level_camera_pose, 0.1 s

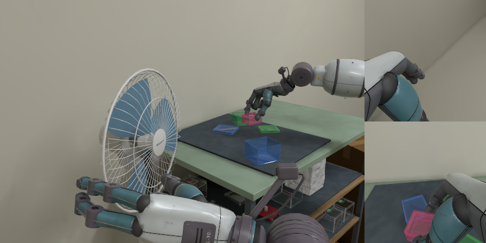R 282 435 1351, -51 82 -26, -44 1 90, 32, tips 23 21 153, 22 92 155, 9 55 78. L -86 254 453, -62 2 79, 77 24 59, 119, tips 21 14 152, 30 -130 154, 6 -130 154. Base. Camera 537, -1 32 95, 100 3 0
R571609588449582474456501590032t500500500i500500500m500500500 L479564363438502579577524559119t500500500i500500500m500500500 B500500500

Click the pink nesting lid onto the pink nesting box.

R576607599446582479465501594017t501513498i501488498 L478564363
